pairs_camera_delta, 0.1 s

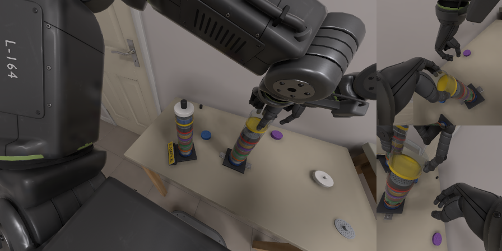R 289 -22 400, 0 66 75, -56 -62 55, 14, tips 13 26 105, 20 52 106, 5 53 105, -9 34 55, -18 33 50. L 193 -18 333, 0 66 75, -44 68 -59, 48, tips 13 -10 104, 20 -71 105, 5 -71 105, -9 -36 47, -18 -35 43. Base. Camera 489, 0 -66 -75

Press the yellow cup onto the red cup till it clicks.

R: position x=+0 y=+0 z=+0 rotation rx=+0.0 ry=+0.0 rz=+0.0 grip=+1 thumb thumb_x=+0 thumb_y=+0 thumb_z=+0 index index_x=+0 index_y=+0 index_z=+0 middle middle_x=+0 middle_y=+0 middle_z=+0 ring ring_x=+0 ring_y=+0 ring_z=+0 little little_x=+0 little_y=+0 little_z=+0 | L: position x=+1 y=+6 z=+6 rotation rx=+0.2 ry=+0.1 rz=+0.2 grip=-15 thumb thumb_x=+4 thumb_y=-43 thumb_z=-17 index index_x=-2 index_y=+24 index_z=-4 middle middle_x=-1 middle_y=+24 middle_z=-7 ring ring_x=+0 ring_y=+0 ring_z=+0 little little_x=+1 little_y=+1 little_z=+1 | base forward=+0 left=+0 turn_left=+0.0
